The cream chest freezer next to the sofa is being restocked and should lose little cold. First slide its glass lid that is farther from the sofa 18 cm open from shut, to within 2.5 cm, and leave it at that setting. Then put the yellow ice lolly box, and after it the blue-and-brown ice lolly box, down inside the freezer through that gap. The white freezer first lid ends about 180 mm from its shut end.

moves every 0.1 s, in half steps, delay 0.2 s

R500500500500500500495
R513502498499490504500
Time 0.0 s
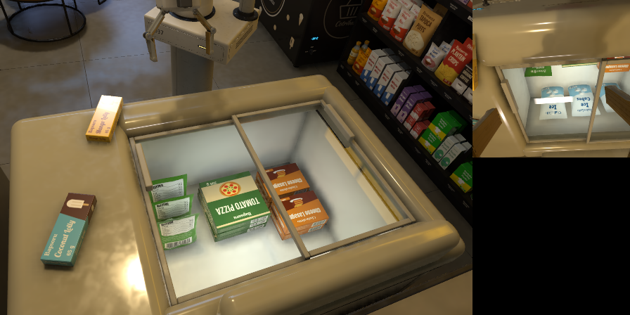C549 R480636450512592463589507546144

R537506498498472510486
R569512497495448519500
R599518496492426527485
R621522495491410531500
R634524493490402535491
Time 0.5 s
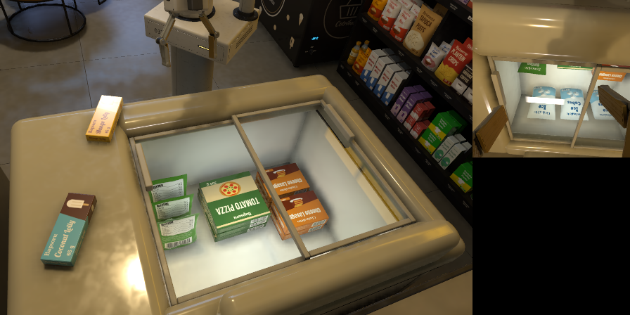C549 R487638449512592464578514562126

R641524494490400535500
R644524495489398536490
R644522495488400534500
R646524496486400533491
R646524496486404533500
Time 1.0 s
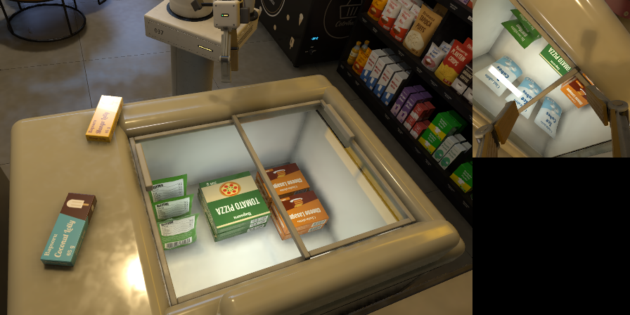C549 R515643448512593466513533594101

R646526496485404535490
R644526495485406535500
R641528494485408535491
R641526494484410532500
R641526494484412532491
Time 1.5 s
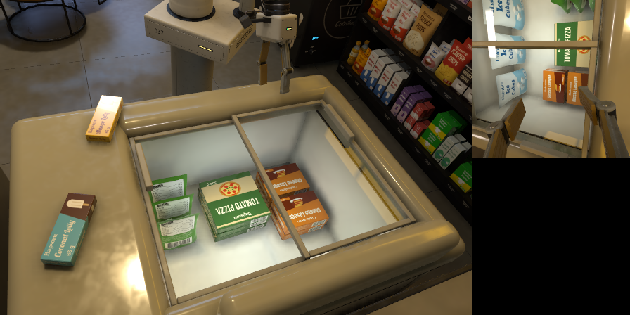C549 R549649446511593465436534569072

R641524494483414534500
R641526492483416534491
R639524493483420534500
R634524493486422533494
R624522494487430531500
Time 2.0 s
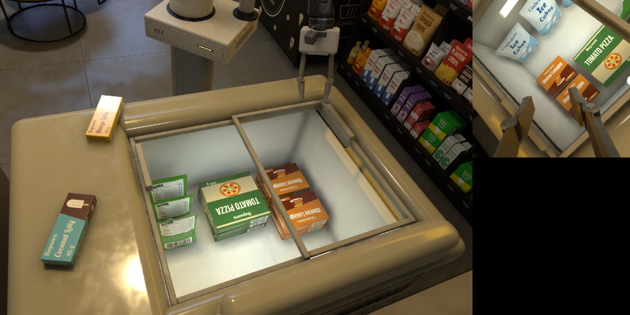C549 R579654445510592461402516512054

R608520495488438528497
R589514496488452521500
R567510497490464516500
R541506498494476511500
R522504499
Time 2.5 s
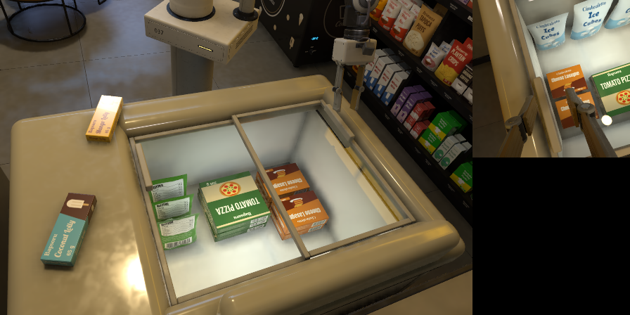C549 R599658444509590458404497472045

hold
hold
hold
R499504497
R501520496
R502542494500500500496
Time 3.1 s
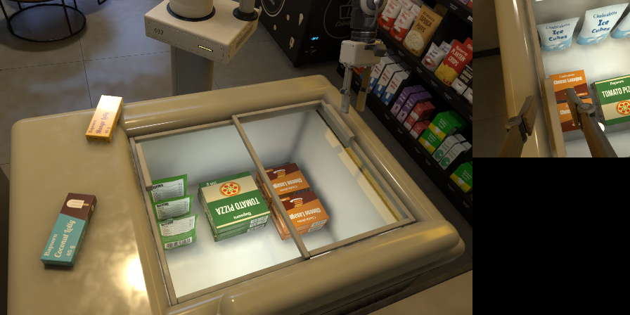C549 R603658444510590457407493464045

R503560492
R503568491
R503562491
R503550492
R503530497
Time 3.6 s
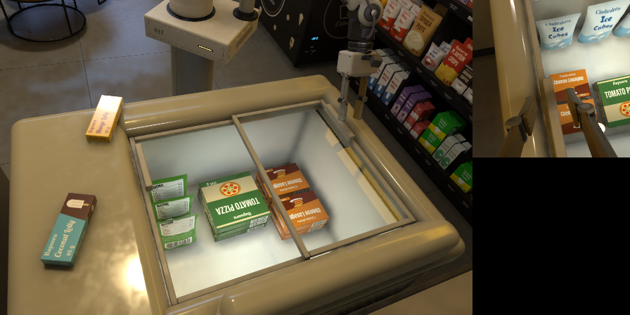C549 R604667442509590457407493464041

hold
hold
R500502500500500500471
hold
hold
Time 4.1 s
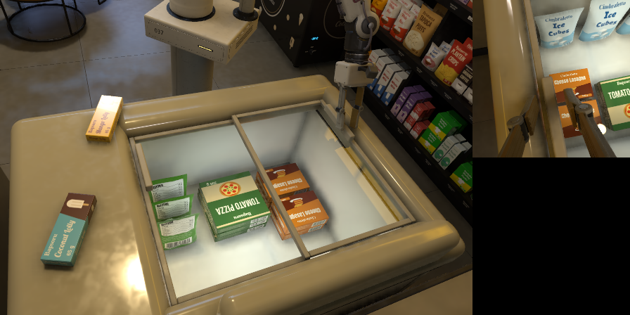C549 R604673441510590457407493464040

hold
hold
hold
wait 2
R496500499500500500492
R485500495
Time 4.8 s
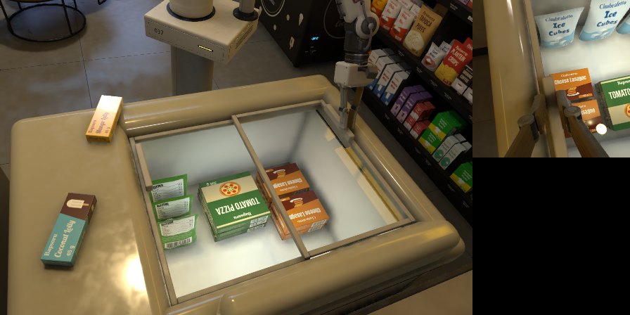C549 R604674441510590457407493464018

R470500489
R444500478
R424500470499498502500
R407500464
R401500462501498503500
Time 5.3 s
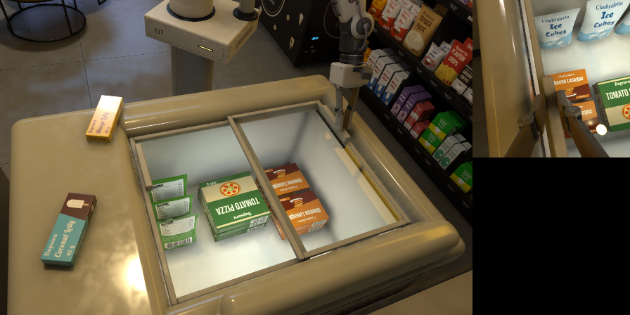C549 R599674439510590457407494464018

R397500461
R395500460
R397500461499500502500
R401500462
R412500466
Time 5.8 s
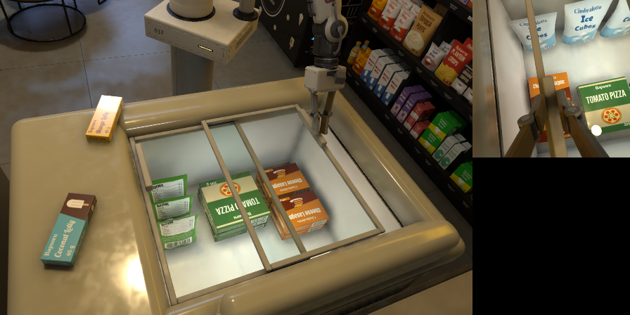C549 R577674431511590458407494463018

R424500470
R439500476
R454500481
R471500487
hold
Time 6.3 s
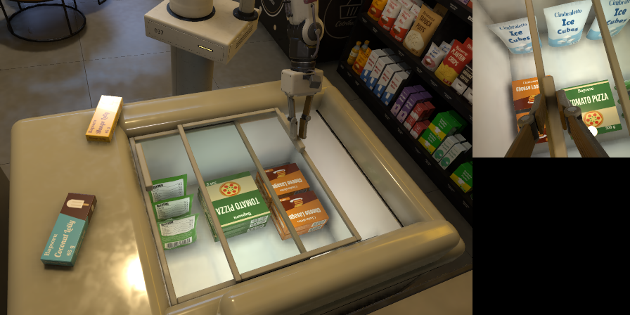C549 R563674426511590458407494463018

hold
hold
R500500500500500500500
hold
hold
hold
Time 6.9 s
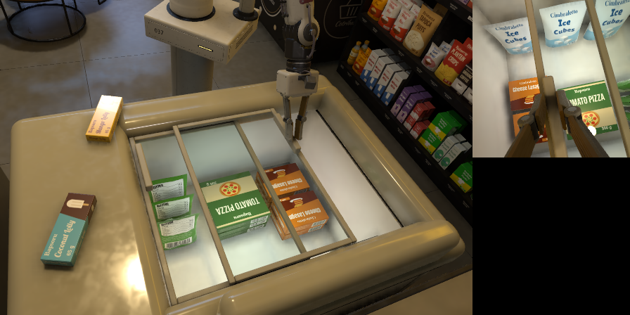C549 R561674425511590458407494464018

R500500500500500500527
hold
hold
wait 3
R500498500
R498482499499502502500
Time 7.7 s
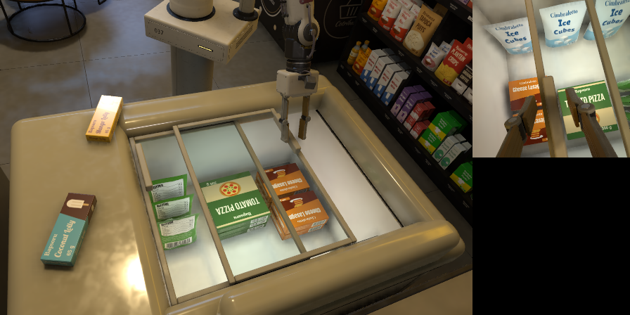C549 R561674425511590458407494464045

R496458499
R488434498
R478418501
R459416502501500503506
R426428505505502504500
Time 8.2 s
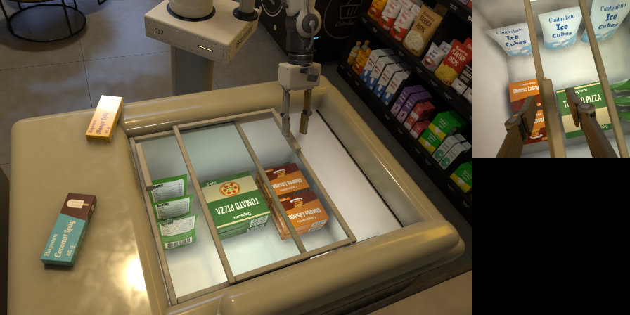C549 R559664425510590457407493464045

R395448507508504503511
R373472509509506503500
R365488508510506502515
R361498507510508502500
R361502507510508502504
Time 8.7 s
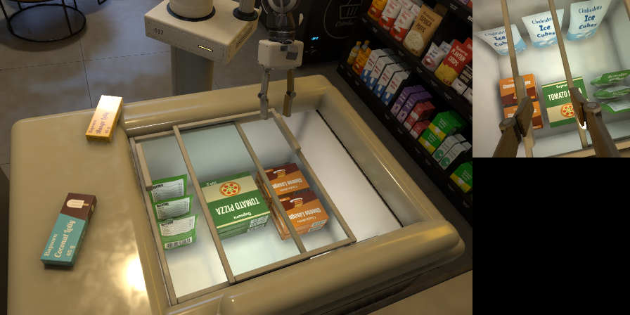C549 R538654426508592461406494467061

R361502509508510501500
R361500509506510500505
R361500509506512500500
R361500507504512499505
R361502507503514499500
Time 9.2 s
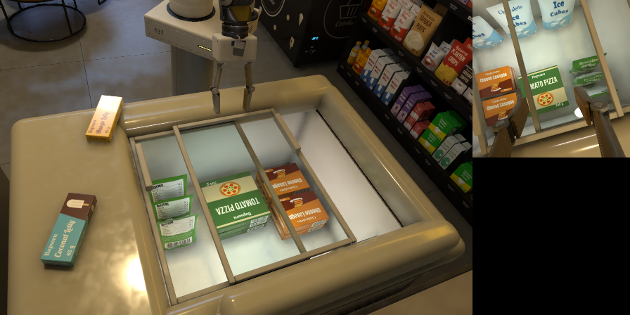C549 R512654428506594466404496472070

R359500506501514498505
R361500507501514498500
R363500508499514497504
R365504508498514499500
R363504508496514499505
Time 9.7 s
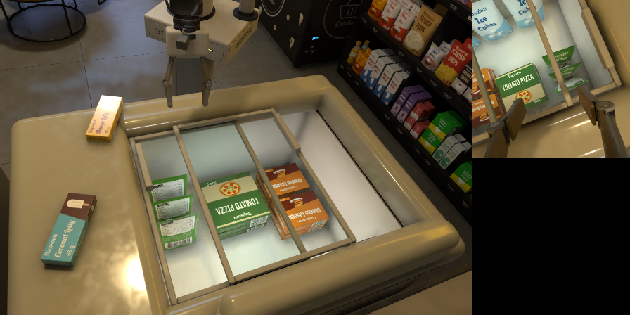C549 R480654429505594467401499483084

R362504510496514501500
R361504509494516500504
R365504508494514500500
R371504509494514500503
R385502507495512502500
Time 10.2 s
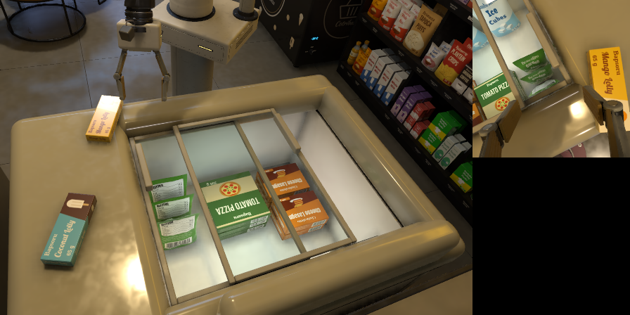C549 R451654431503593463400501494093

R402502505495510502500
R427502503
R446502502497504501500
R470500502497504501500
R487500502
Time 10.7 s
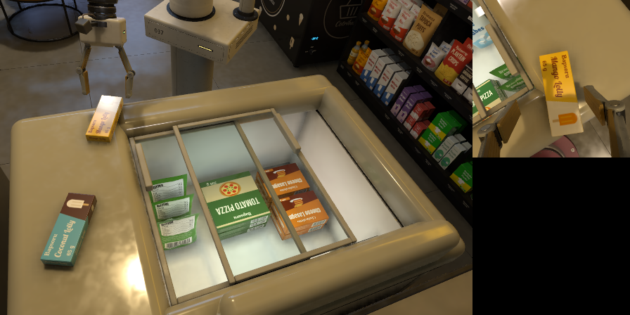C549 R431655432501592460400500500096

hold
hold
R500502500
R501516496
R500534494500500500497
R502550490
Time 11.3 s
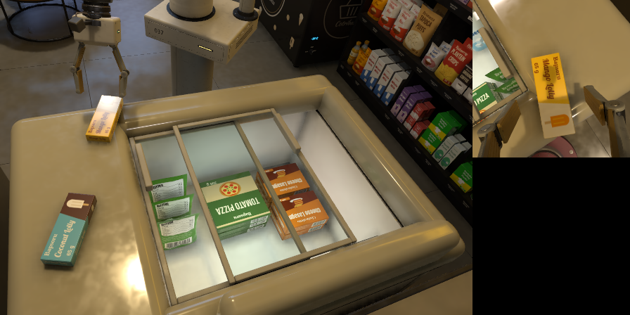C549 R429655432500591459400500501096

R500560487
R503564486
R501562485
R500552487
R499540491499502502500
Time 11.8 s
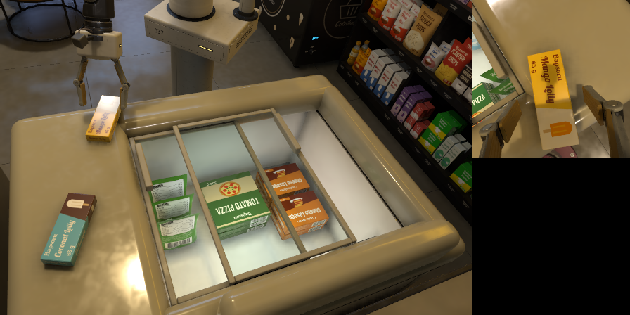C549 R430666430500591459400500501093

R499524496
R501512498
R500504500500500500500
R500502500500500500464
hold
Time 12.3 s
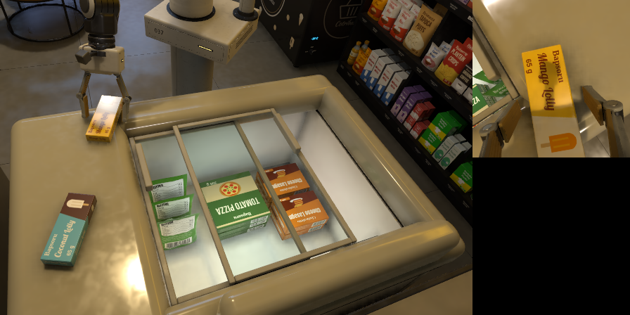C549 R430673429499591459400500502093

hold
hold
hold
hold
R500498500
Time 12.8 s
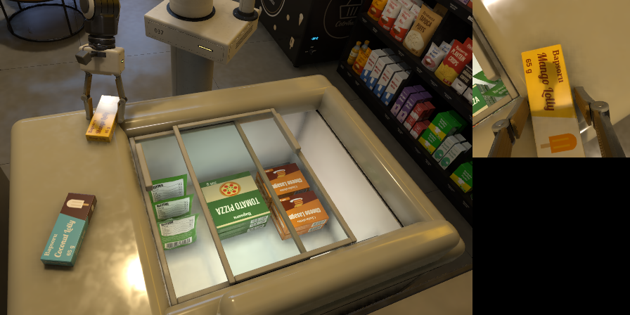C549 R430673428499591459400500502059

R504488501500500500497
R509472503
R516454508
R522442510
R523440513
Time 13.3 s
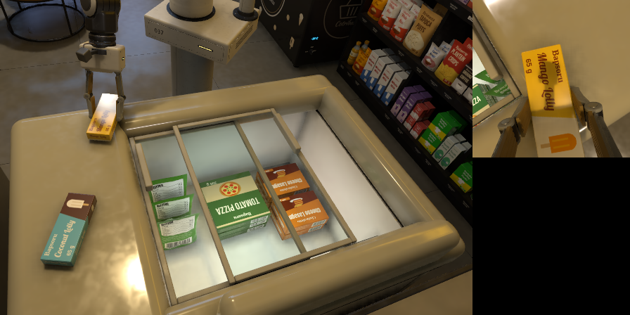C549 R431670429499591459400500502059

R521446512
R514462507
hold
hold
hold
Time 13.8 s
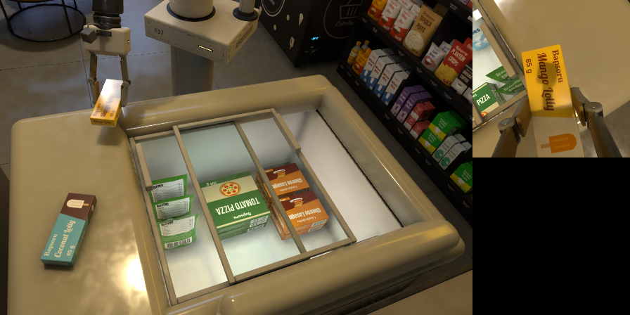C549 R435659431499591459400499502058

hold
R528498499501498498500
R558498498503496499500
R595496496503494499500
R617496496503492499500
R632494495503490499500
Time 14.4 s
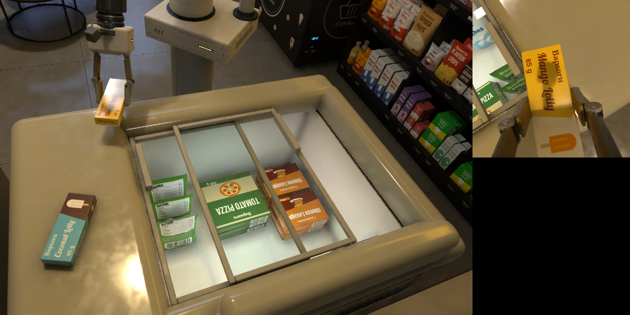C549 R439659431500592460400500501058

R635496496504488499500
R625494494503490499500
R610496495503490499500
R597496497503492499500
R578496496503492499500
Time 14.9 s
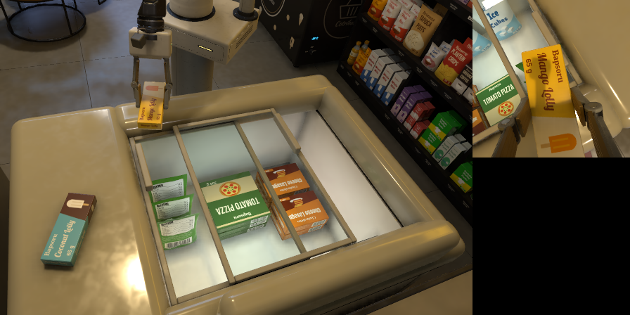C549 R467658430502592462400500494058

R563494497
R553494496501496498500
R548496496500496500500
R548496496502496501500
R548496496502496501500
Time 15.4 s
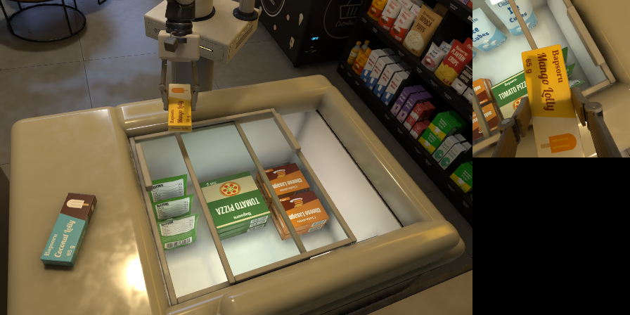C549 R482658429504593463401500489058

R548496496503496499500
R550496497502496501500
R552496498502496501500
R554494498
R556494497504496501500
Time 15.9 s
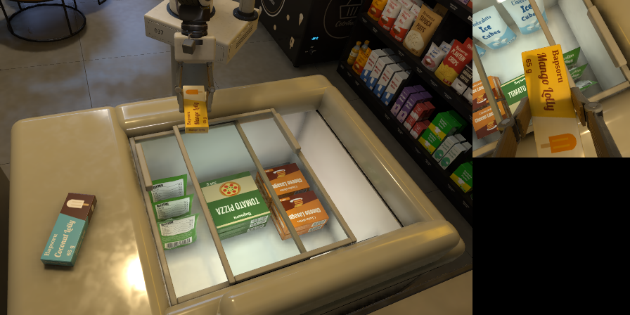C549 R492657429506593463401501486058

R570494496503496503500
R587494495501496503500
R608494495499494502500
R630494494499494502500
R641494494499494502500
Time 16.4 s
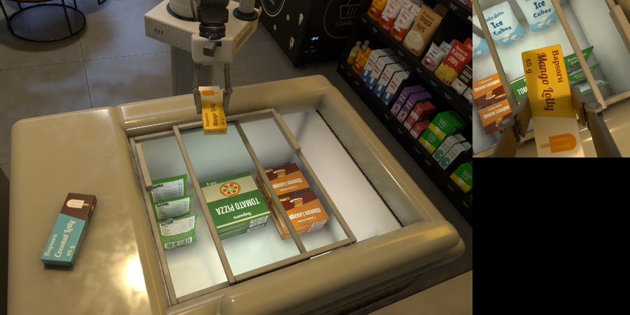C549 R503657428507593464401501483058

R638496495498494499500
R640496496
R640496496499496497500
R640494496
R640494496498498499500
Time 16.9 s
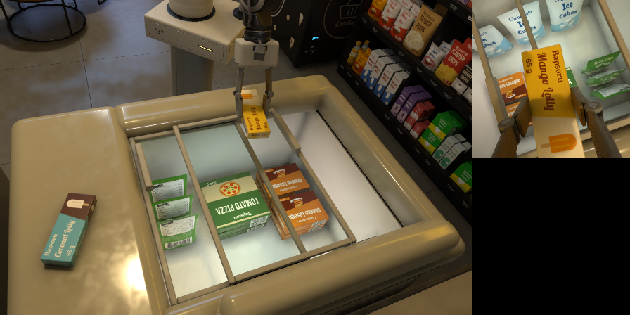C549 R535655426507593464402499479058

R638494495496500499500
R638496495
R638500495497502497500
R636514494497502497500
R627536495497502497500
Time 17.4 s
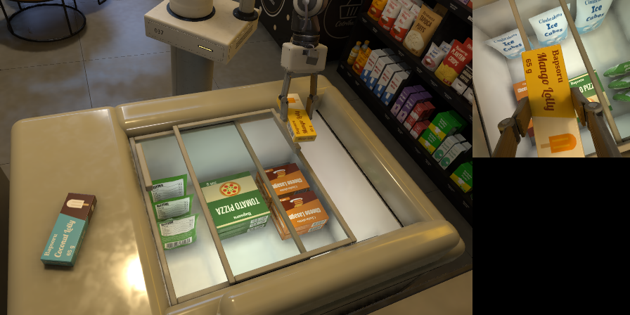C549 R561654425507593463402499478058

R612564496497502497500
R591592497497502497500
R561614497
R535628498
R515636499
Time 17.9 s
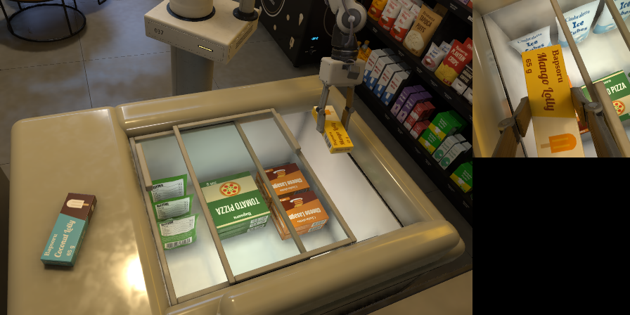C549 R587663424507592461402500480058

R504638499498500499500
R500640500
R500638500
R500634500
R499630502
